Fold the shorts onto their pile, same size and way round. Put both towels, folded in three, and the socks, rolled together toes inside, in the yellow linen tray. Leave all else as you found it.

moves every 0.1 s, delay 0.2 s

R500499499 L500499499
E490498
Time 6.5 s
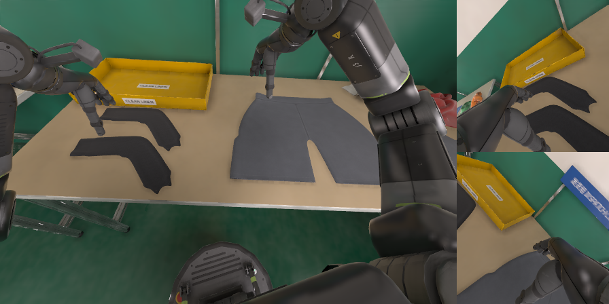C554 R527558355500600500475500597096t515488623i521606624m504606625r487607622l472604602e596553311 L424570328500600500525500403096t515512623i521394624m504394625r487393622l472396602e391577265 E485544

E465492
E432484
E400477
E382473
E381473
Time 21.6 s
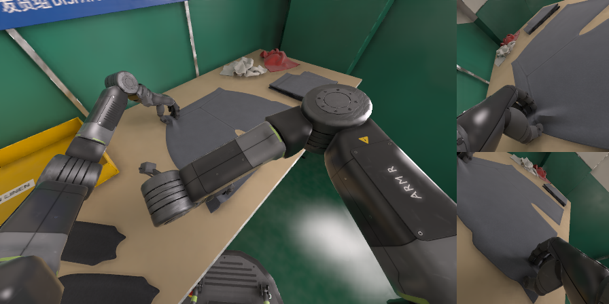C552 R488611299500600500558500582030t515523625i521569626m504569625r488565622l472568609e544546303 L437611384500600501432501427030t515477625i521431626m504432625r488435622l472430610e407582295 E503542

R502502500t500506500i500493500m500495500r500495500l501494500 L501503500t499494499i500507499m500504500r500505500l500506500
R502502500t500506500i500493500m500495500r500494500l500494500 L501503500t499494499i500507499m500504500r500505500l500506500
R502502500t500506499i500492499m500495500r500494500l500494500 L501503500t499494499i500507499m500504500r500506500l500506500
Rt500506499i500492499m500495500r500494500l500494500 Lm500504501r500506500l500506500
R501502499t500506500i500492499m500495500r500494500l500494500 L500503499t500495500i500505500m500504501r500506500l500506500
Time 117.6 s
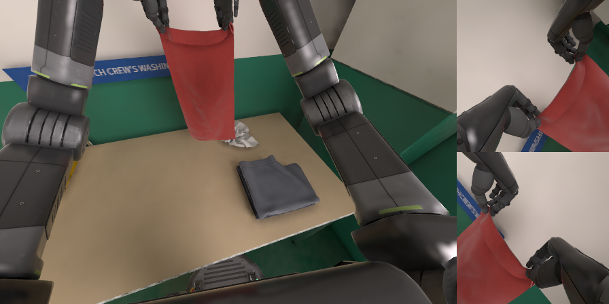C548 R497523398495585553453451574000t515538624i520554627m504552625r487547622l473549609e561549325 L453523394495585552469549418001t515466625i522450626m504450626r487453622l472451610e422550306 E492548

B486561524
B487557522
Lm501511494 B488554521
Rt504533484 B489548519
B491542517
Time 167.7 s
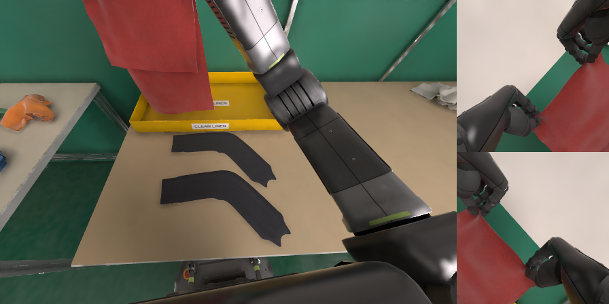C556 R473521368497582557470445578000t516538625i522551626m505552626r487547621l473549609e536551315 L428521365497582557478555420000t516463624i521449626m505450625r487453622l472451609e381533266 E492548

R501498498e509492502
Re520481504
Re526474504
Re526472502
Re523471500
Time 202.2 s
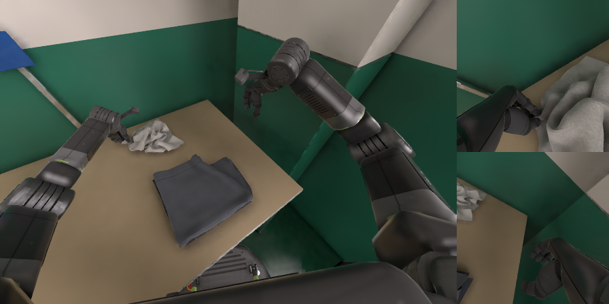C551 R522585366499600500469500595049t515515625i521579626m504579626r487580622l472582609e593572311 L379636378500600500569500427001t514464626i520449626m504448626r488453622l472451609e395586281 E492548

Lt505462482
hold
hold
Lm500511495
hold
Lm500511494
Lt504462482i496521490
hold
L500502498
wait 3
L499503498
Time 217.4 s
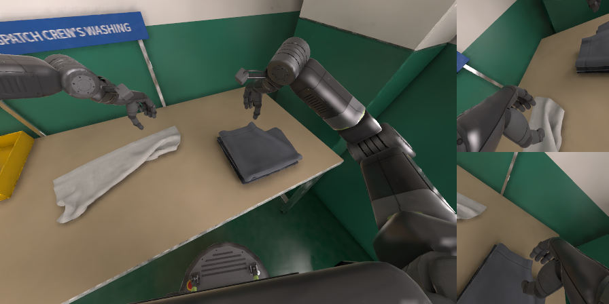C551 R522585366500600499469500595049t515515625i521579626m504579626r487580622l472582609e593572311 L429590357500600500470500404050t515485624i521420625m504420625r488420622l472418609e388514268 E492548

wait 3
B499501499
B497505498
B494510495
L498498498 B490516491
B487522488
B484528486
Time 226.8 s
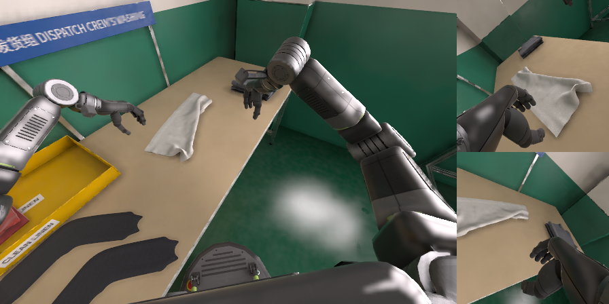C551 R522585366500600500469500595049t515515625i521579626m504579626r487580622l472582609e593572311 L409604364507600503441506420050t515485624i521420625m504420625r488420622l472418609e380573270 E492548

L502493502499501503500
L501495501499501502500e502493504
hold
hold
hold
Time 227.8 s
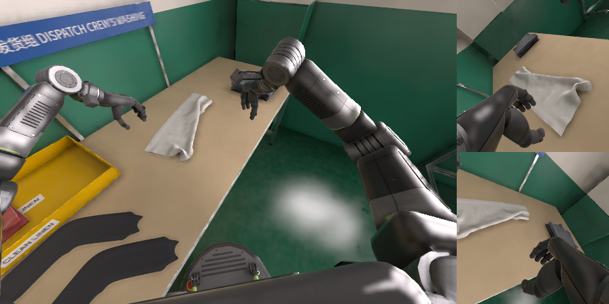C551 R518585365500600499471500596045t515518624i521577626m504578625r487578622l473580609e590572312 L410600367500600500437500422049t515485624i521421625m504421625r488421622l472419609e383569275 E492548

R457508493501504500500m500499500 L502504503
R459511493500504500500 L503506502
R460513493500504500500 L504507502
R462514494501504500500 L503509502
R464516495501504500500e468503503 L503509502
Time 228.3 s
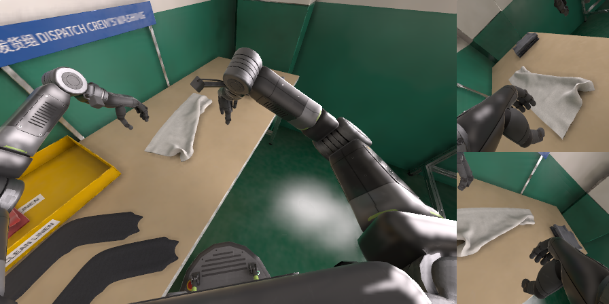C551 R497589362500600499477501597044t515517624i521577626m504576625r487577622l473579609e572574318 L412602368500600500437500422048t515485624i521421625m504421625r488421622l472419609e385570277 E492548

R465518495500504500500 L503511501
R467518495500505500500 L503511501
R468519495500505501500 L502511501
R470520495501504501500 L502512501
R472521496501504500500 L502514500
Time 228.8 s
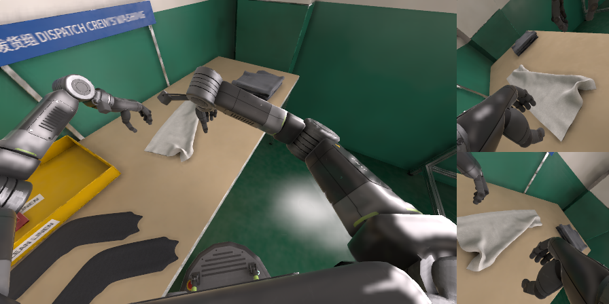C551 R478598360500600499485501599044t515517624i521577626m504576625r487577622l473579609e555576319 L413608370500600500437500422048t515485624i521421625m504421625r488421622l472419609e386572277 E492548

R473522496501504500500 L502514500501500501500
R475522497500504500500 L502513500
R476523496500504500500e477499495 L502514500
R478525497501504501500e480492498 L501516500
R480528498501504501500e482490498 L501519499
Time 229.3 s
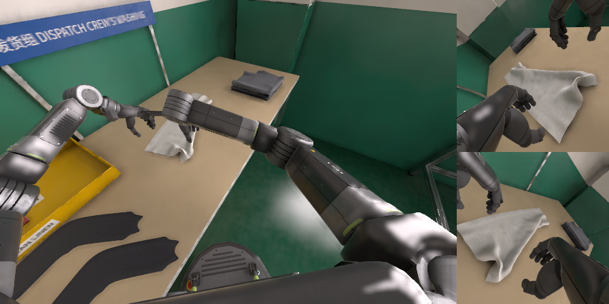C551 R463610358500600500492500600044t515517624i521577626m504576625r487577622l473579609e540580316 L413615370500600500437500422048t515485624i521421625m504421625r488421622l472419609e387576277 E492548

R484530498500503500500e483492498 L501520498
R486527498500502500500e484492497 L501519499
R490522498e487495497 L501515499
R494514499500501501500e491497497 L502510499
R498507499e495498499
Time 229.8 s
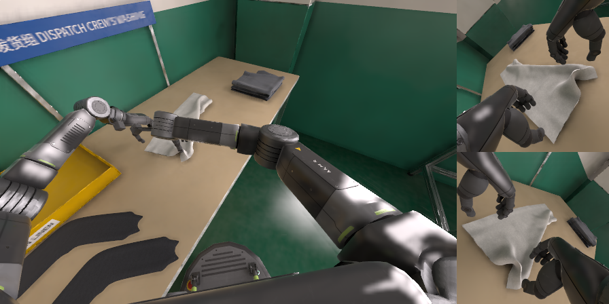C551 R454623357501600500498500600044t515517624i521577626m504576625r487577622l473579609e531576315 L413624370500600500437500422048t515485624i521421625m504421625r488421622l472419609e388580276 E492548

Re497500499 L501500499
hold
hold
hold
hold
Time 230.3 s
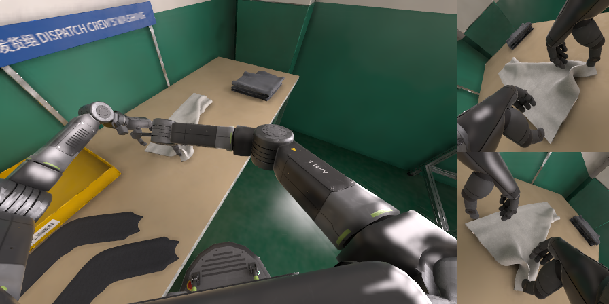C551 R451629357500600500499500600044t515517624i521577626m504576625r487577622l473579609e529576314 L413629371499600500437500422048t515485624i521421625m504421625r488421622l472419609e389581276 E492548

hold
L503498500
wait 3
R501499499
R502501499 L501501498
R502503500500501500500 L502503498
R503505500 L503504498
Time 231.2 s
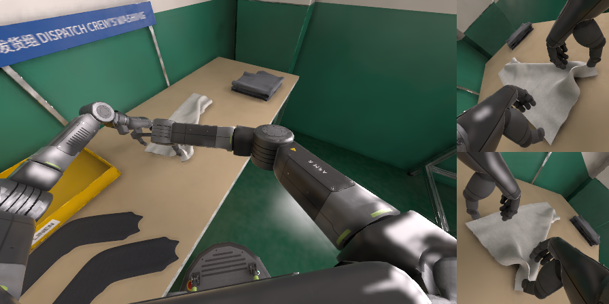C551 R451629357500600500499500600044t515517624i521577626m504576625r487577622l473579609e529576314 L414629371500600500437500422048t515485624i521421625m504421625r488421622l472419609e389581277 E492548

R502505500 L504504499
R503505500 L503504499500500499500
R502504500 L502504499
R502504500 L502504498
R502504499 L502504498
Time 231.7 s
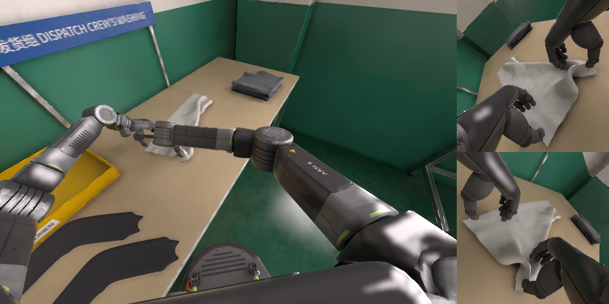C551 R452632358500600500500500600044t515517624i521577626m504576625r487577622l473579609e529577314 L415631370500600500437500422048t515485624i521421625m504421625r488421622l472419609e389582276 E492548

R502504499501500500500 L501504499
R501504499 L501504499
R501504500 L502505499
R501504499 L501505499
R501505499 L501504499
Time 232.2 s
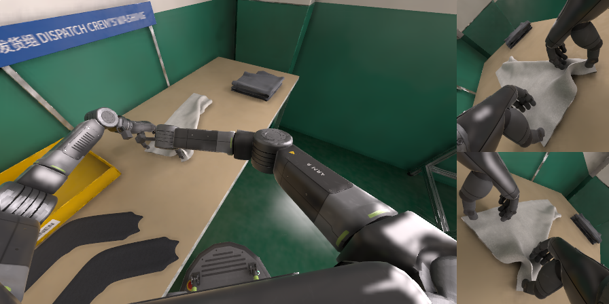C551 R452634358500600501500499600044t515517624i521577626m504576625r487577622l473579609e529579313 L415634370501600500437501422048t515485624i521421625m504421625r488421622l472419609e390584276 E492548

R501506498 L501504499
R501505499 L501504499
R501505499 L501505499
R501498499 L501499499
R501498499
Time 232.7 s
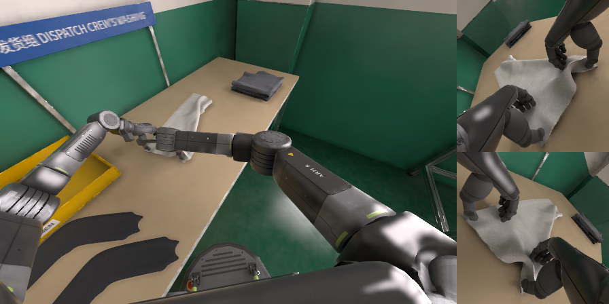C551 R452637358500600501500499600044t515517624i521577626m504576625r487577622l473579609e529580313 L415637370501600501438501422048t515485624i521421625m504421625r488421622l472419609e390585276 E492548

hold
L501499499
Lm500500501
Lt499500501
hold
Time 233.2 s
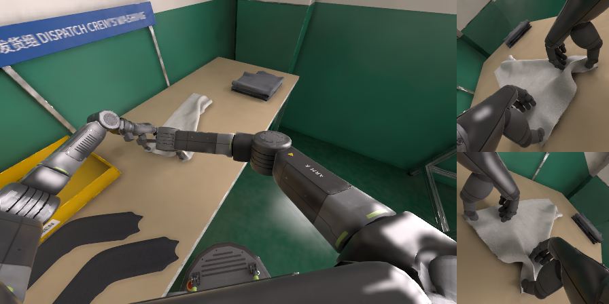C551 R452636358500600501500499600044t515517624i521576626m504576625r487577622l473579609e529580313 L415636370501600500437501422048t515485624i521422625m504422626r488421622l472419609e391585276 E492548

R501501499i500500499 L501500499m501500500
L500501499
R501501499 L500502499
R501502499t500500501i501499500 L501502499t500500499
L501502499
hold
Rm501501500 Lm499500500
Ri499500501
hold
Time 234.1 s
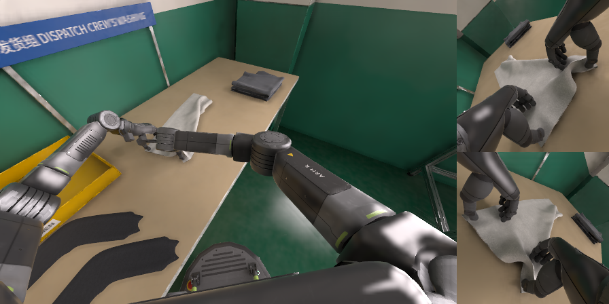C551 R452637358500600501500499600043t515518625i522576625m504576625r487577622l473579609e529580313 L415637371501600501438501422048t515485624i521422625m505422625r488421622l472419609e391585277 E492548

Rr501500500
Rt500499500m500501501
Rt500504500i500496500m500498501r500497500l500497500 Lt500497500i500503500m500503500r500503500l500503500
Rt500506499i500494499m499496500r499495500l500495500 L501502499t500495500i500505500m500505500r500505500l500504500
Ri500493500m499495500 Ll500504500
Rt500506500i500494500m500495500r500495500l500495500 Lt500496500i500505500m500505500r500505500l500504500
Ri500495500m500495500r500495500l500495500 L500503499t500496500i500505500m500505500r500505500l500504500
Rt500504500i500493499m500495500r500495500l500495500 Li500505500m500505500r500505500l500505500
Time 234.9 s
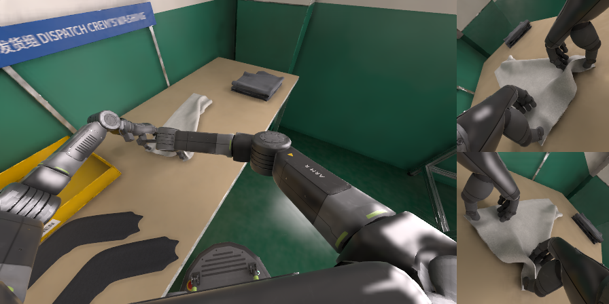C551 R452637358500600501500499600034t515522624i521571626m504572625r487573622l473574609e529580313 L415637371501600501437501422041t515482624i521425625m504426625r488425622l472423609e391585277 E492548

Rt500505500i500494500m500495500r500495500l500495500 Lt500496500i500505500m500505500r499505500l500505500
R501502500t500506500i500495500m500495500r500495500l500495500 L501502499t500496500i500505500m500504500r499505500l500505500
Ri500495500m500495500r500495500l500495500 Lt500496500i500505500m500504500r500505500l500505500
Rt500506500i500494500m500495501r500495500l500495500 Lt500495500i500505500m500504500r500505500l501505500
Rt500506500i500494500m500495501r500495500l500495500 Lt500495500i500506500m500504500r500505500l501506500
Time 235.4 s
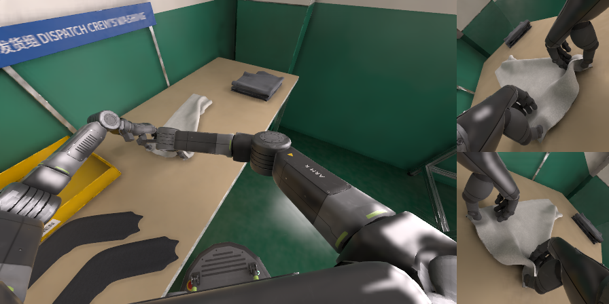C551 R452636358500600501500499600021t515527625i521563626m504565625r487565622l473566609e529580313 L415637371501600501438501422031t515478624i521432626m504433625r487433622l472431609e391585277 E492548

Rt501507500i500494500m500495500r500495500l500495500 L501503498t500495500i500506500m500504500r500505500l500506500
Rt501507499i500493499m500494499r500494500l500495500 Lt501495500i500506500m500504500r500506500l500505500
Rt501508499i500492499m500494499r500494500l500495500 Lt501495500i500506500m500504500r500506500l500506500
Rt500503499i500492499r500494500l500495500 Lt501495500i500506500m500504501r500506500l500506500
Ri500492499m500495500r500494500l500495500 Lt501494500i500507499m500504500r500506500l500506500
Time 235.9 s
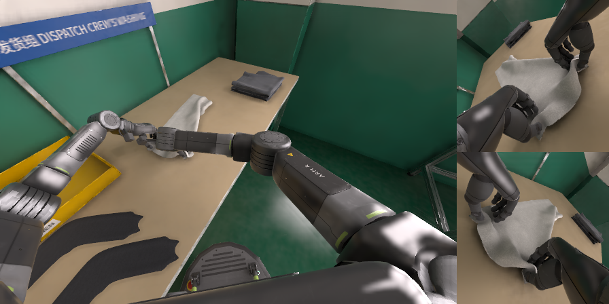C551 R452636358500600501500499600009t515533625i521556626m504557625r487558622l472559609e529580313 L415637371501600501437501422018t514473624i521440626m504439625r487442622l472439609e391585277 E492548

Ri499497499m500495500r500494500l500495500 L500503499t500494500i500507499m500505500r500506500l500506500
Rm500494500r500494499l500494500 Lt500494500i500507500m500505500r500506500l500506500
Rm500493499 Lt500493499m500505500r500505500l500505500
Rt501506499i500497499m500498499 Lt500497500i500507499m500505500
R501502498t502520494i500489496m501495497 L501502498t500498499i500502499m500506499
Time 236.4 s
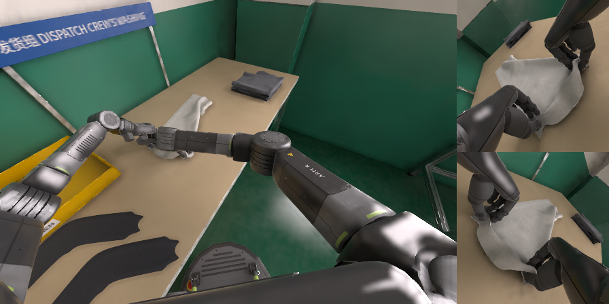C551 R452636359500600501500499600006t514531625i521551626m504552626r487549622l472550610e529580313 L415636371501600501437501422007t515468625i521447626m504445626r487451622l472449610e391585277 E492548

Rt503531488i499483493m501493495 Lm500506499
Rt505538483i497480490m501490494 Lt500493499i499503499m500501500
Rm501491495 L500503499t502480495i499509497m501502499
Rt504535484 Lt503469489i498515494m501505497
R502502500 Lt505462483i498520491m501508495
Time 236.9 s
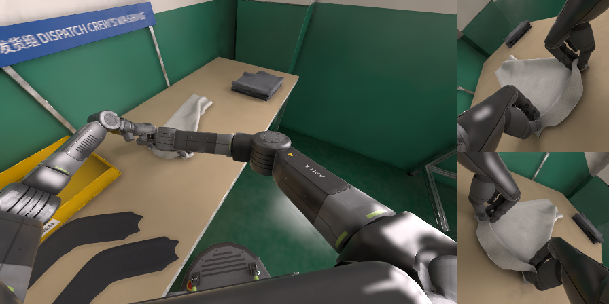C551 R451636358500600501500499600001t515534625i521551626m503550625r487548621l472549609e529580313 L415636371501600501437501422004t514469625i521450626m504450625r487453622l472451610e391585277 E492548

Ri496480490 L501502499
R501503500 Lm500508496
hold
Lt505464483i498520490
R501502499 L500503500
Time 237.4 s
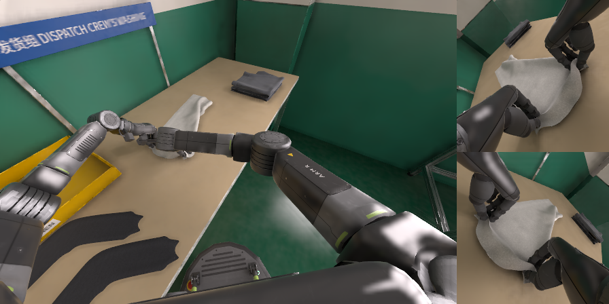C551 R452637358500600501500499600001t516535624i523551626m504550625r487548621l472549609e529580313 L415636371501600500437501422000t514466625i520450626m504451625r487453622l472451610e391585277 E492548

Li498521490
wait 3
L501502499
hold
hold
L501503499
hold
hold
R501503500
L501502499
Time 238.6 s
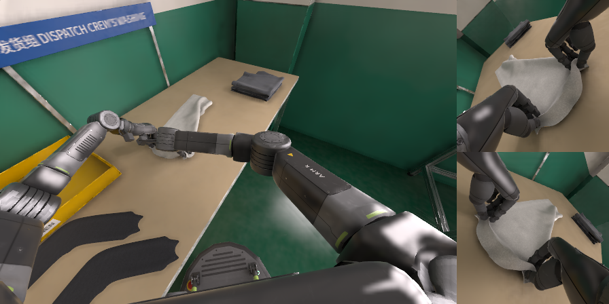C551 R452637358500600501500499600001t516535624i523551626m504550625r487548621l472549609e529580313 L415637371501600501438501422000t513465625i521450626m503451625r487453622l472451610e391585277 E492548

hold
R501502500
L501503499
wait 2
R502494501 L502495500
R503485502500499500500 L502485501499499500500
R505472504500498500500 L503472504
R507462504 L503461504500498501500
R509458505500498501500e510476510 L505458504500498501500
R510460506500497500500e511469511 L505459504500497501500
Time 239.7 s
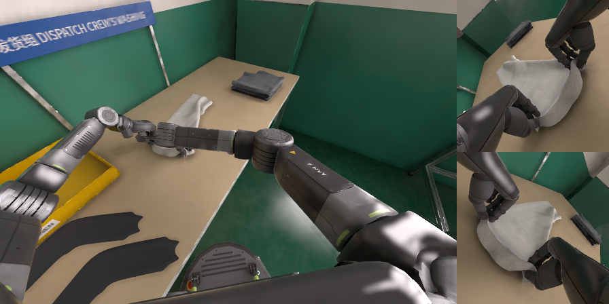C551 R453631359501600500499500600001t516535624i523551626m504550625r487548621l472549609e531578314 L415632371501600500438500421000t513465625i521450625m503451625r487453622l472451610e391583277 E492548

R511461508501496500500e511469510 L506460506501497500500
R511462508503496499500 L506462507503497499500
R513463509504496499500 L508463506504496499500
R515463510505496499500 L510463505505496499500
R517463510505496499500 L512463506506496500500
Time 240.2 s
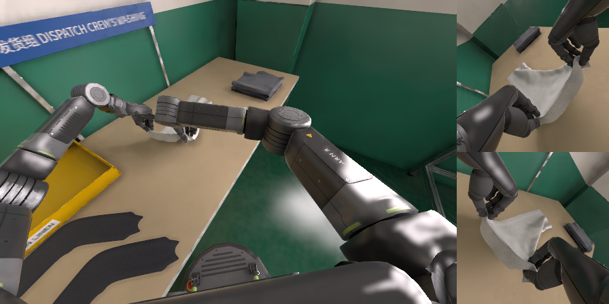C551 R457612363500600502493498600001t516535624i523552626m504550625r487548621l472549609e537565319 L417612374500600501442501418000t513465625i521450625m503451625r487453622l472451610e389575280 E492548

R518464511505496499500 L514464506506496499500
R519464512505496499500 L516464506505496499500
R520465512505496499500e519481503 L517465505505496499500e502486506
R520465512505496499500e519481502 L517465505505496500500
R521464512505495499500e519482502 L518465505505496499500
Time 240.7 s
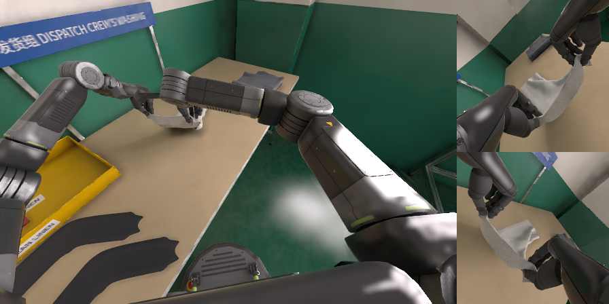C551 R465594369502599511486489598001t516536624i523552626m504551625r487548621l472549609e545556321 L423594378502599511448510415000t512465625i521450626m503451625r487453622l472451610e390570282 E492548

R520466511505495499500e518486501 L518466504505496499500
R520465511505496499500i496478490e517486500 L518465504506496499500
R519464510505496500500e517484499 L516463503506495500500
R519464509506496500500e516488499 L516464502505495500500
R519464508506496499500e516491498 L516464502505496500500
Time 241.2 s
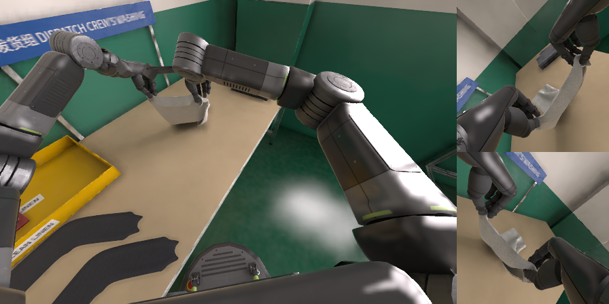C551 R474576375503598520478481596001t517536624i523553626m504551625r487548621l472549609e554547322 L432576381502598520455519413000t512465625i521450626m503450625r487453622l472451610e391563285 E492548

R518463508506496499500 L516463502506496500500
R518463508506496500500 L515463501507496500500
R517464507506495500500 L515464500507496500500
R517463507507495500500 L514463499507496500500
R517462507507495500500 L514463499506495501500
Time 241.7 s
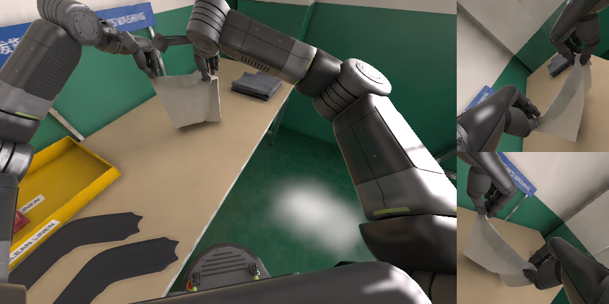C551 R482558381501595530471472592001t516536624i522553626m504551625r487548621l472549609e562542321 L440558383501596530462528412000t512465625i521450626m503450625r487453622l472451610e394556289 E492548

R518462506507496501500 L515463499506495501500
R517462506506496501500e513487496 L515462499506495501500
R517463506506496500500e513486494 L515462499507496500500
R517461506507495500500 L515462498507496500500
R517462505507495500500 L514463498507496501500
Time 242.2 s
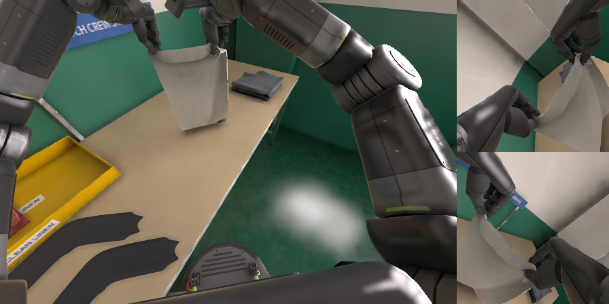C551 R490540385498591540464462585000t516536624i522553626m504551625r487548621l472549609e569536319 L447540384498592540469537413000t512465625i521450626m503450625r487453622l472451610e399548292 E492548

R516461505507496501500 L514462497506495501500
R515465504506496501500 L513465497506495501500
R513470503505497500500 L511470497505496500500e510482502
R510476502504498500500 L508478497504498500500
R506483501503498500500 L504484498503498500500
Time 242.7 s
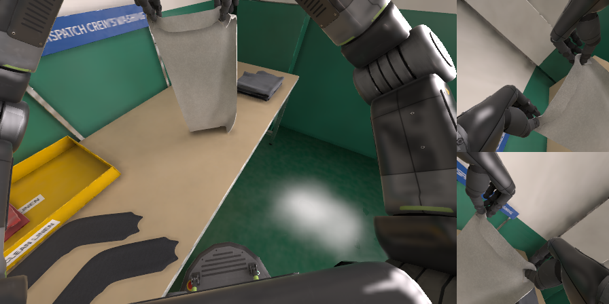C551 R497521388494586550458452577000t517537624i522553626m504551625r487548621l472549609e573529317 L454521383494587550476547415000t512464625i521450626m503450625r487453622l472451610e406538295 E492548

R504491500 L501492499
R502496500
L499500499500500501500
hold
hold
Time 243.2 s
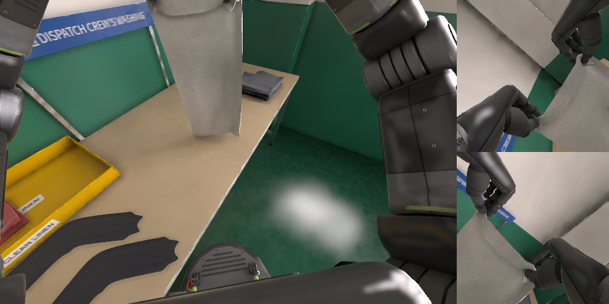C551 R500513389493584553456449574000t517537624i522553626m504551625r487548621l472549609e574527316 L457513383493584553478551417000t512464625i522450626m503450626r487453622l472451610e409533295 E492548

hold
hold
hold
hold
hold
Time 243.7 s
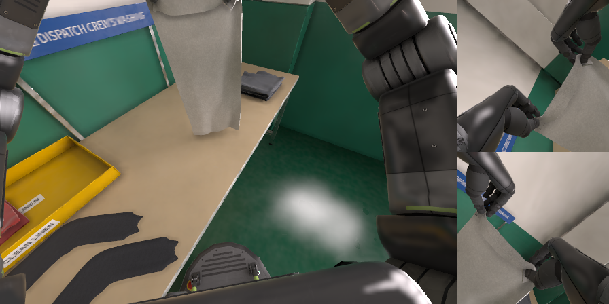C551 R500513389493584553456449574000t517537624i522553626m504551625r487548621l472549609e574527316 L457513383493584554478551417000t512464625i522450626m503450626r487453622l472451610e409533295 E492548

hold
hold
hold
hold
hold
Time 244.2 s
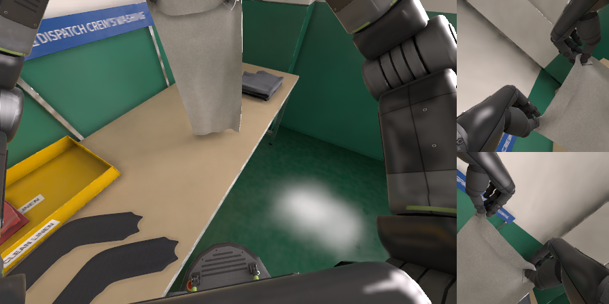C551 R500513389493584553456449574000t517537624i522553626m504551625r487548621l472549609e574527316 L457513383493584554478551417000t512464625i522450626m503450626r487453622l472451610e409533295 E492548

hold
hold
hold
hold
hold
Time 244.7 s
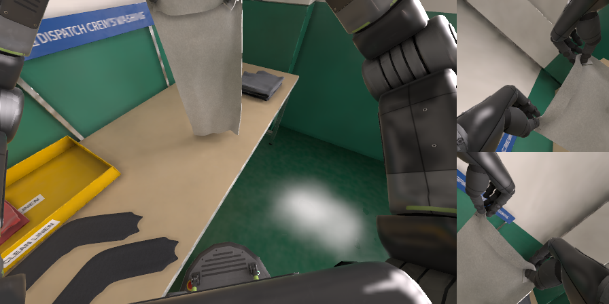C551 R500513389493584553456449574000t517537624i522553626m504551625r487548621l472549609e574527316 L457513383493584554478551417000t512464625i522450626m503450626r487453622l472451610e409533295 E492548

hold
hold
hold
hold
hold
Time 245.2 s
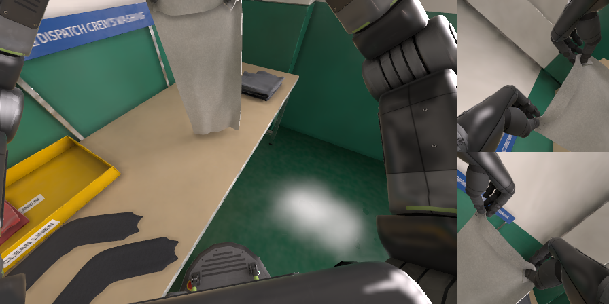C551 R500513389493584553456449574000t517537624i522553626m504551625r487548621l472549609e574527316 L457513383493584554478551417000t512464625i522450626m503450626r487453622l472451610e409533295 E492548

hold
hold
hold
hold
hold
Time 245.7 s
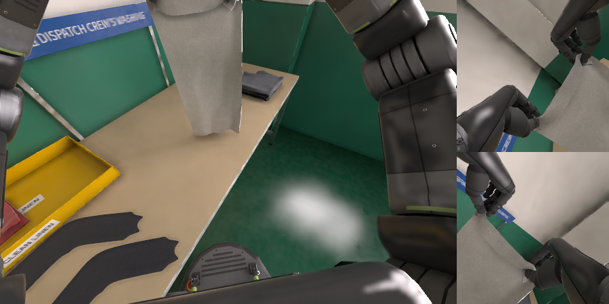C551 R500513389493584553456449574000t517537624i522553626m504551625r487548621l472549609e574527316 L457513383493584554478551417000t512464625i522450626m503450626r487453622l472451610e409533295 E492548

hold
hold
hold
hold
hold
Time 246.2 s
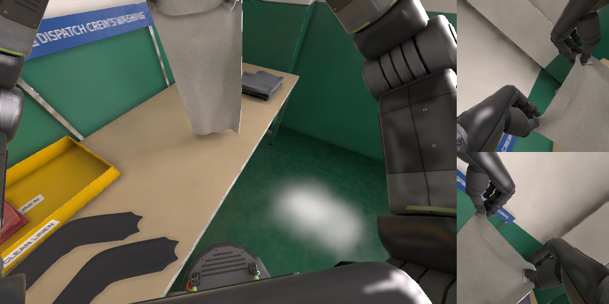C551 R500513389493584553456449574000t517537624i522553626m504551625r487548621l472549609e574527316 L457513383493584554478551417000t512464625i522450626m503450626r487453622l472451610e409533295 E492548

hold
hold
hold
hold
hold
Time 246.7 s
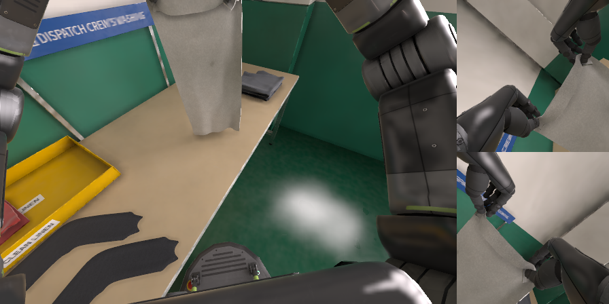C551 R500513389493584553456449574000t517537624i522553626m504551625r487548621l472549609e574527316 L457513383493584554478551417000t512464625i522450626m503450626r487453622l472451610e409533295 E492548

R500502506502500501500 L499501506501500501500
R499503513503500501500 L499503513502500501500
R498505518503500501500 L499506517502500501500
R498504517503500500500e496502501 L498505516502500501500
R498503510e498501500 L499503509502500501500
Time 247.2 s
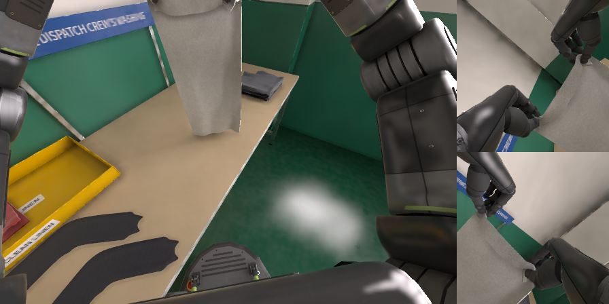C551 R500514392492583555456447573000t517537624i522553626m504551625r487548621l472549609e574528316 L457514386492583555478552418000t512464625i522450626m503450626r487453622l472451610e410534296 E492548

hold
R500499498 L500500499
hold
hold
hold
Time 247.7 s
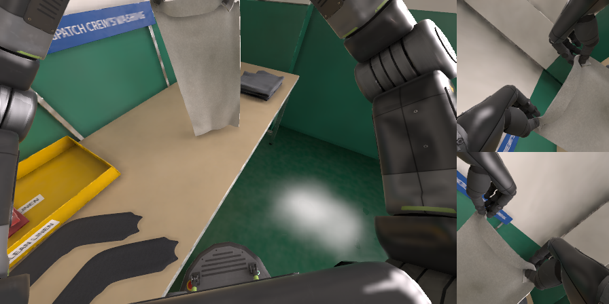C551 R499515396492582557456446572000t517537624i522553626m504551625r487548621l472549609e572528316 L457515390491582557477554419000t512464624i522450626m503450626r487453622l472451610e411535297 E492548

R500495499e496504502 L500495498e503501501
R501486497e491504504 L500486497e507499503
R501477496e488499503 L500476496501500500500e511493503
R500472497e486493502 L499473497e513488503
R500469499e484488501 L500469498e515483502
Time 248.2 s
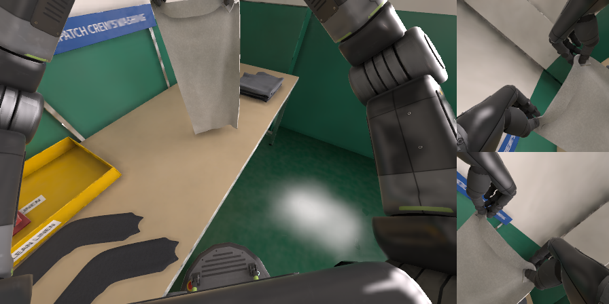C551 R499515397492582557456446572000t517537624i522553626m504551625r487548621l472549609e571531318 L457515390492582557477554419000t512464624i522450626m503450626r487453622l472451610e413536298 E492548

R500471500e485486500 L499471499e514481502
R500475500e489486500 L500475500e512482501
R500477500e490487500 L500477500e510483501
R500479500e490489500 L500479500e510485502
R501484500e491493501 L500483500500500500500e508489502
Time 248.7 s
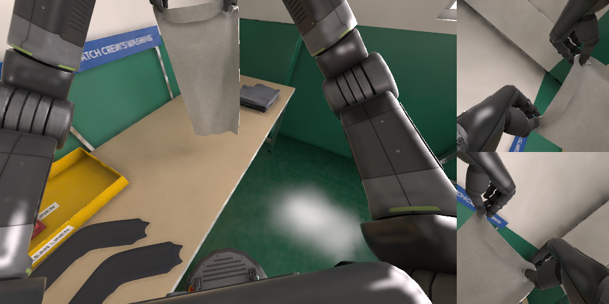C549 R498514401492582557456446572000t517537624i522553626m504551625r487548621l472549609e563538322 L456514394492582557477554419000t512464624i522450626m503450626r487453622l472451610e418541303 E492548

R500491499e491500501 Le507497502
Re493504501 L499498499
hold
hold
hold
